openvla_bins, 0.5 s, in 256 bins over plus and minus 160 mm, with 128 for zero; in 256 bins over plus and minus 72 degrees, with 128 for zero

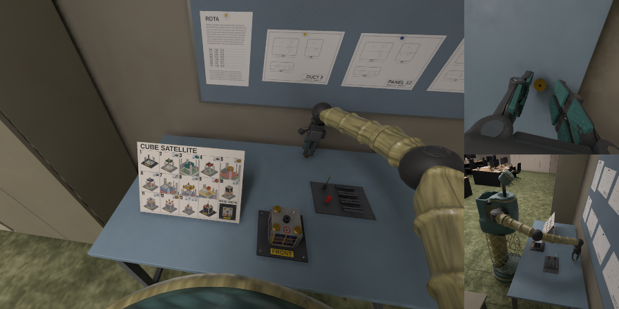R 407 -25 1048, -1 73 68, 22 -66 71, 40. Base. Camera 749, 0 -73 -68

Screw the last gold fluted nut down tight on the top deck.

130 145 141 128 128 128 77 128 128 128
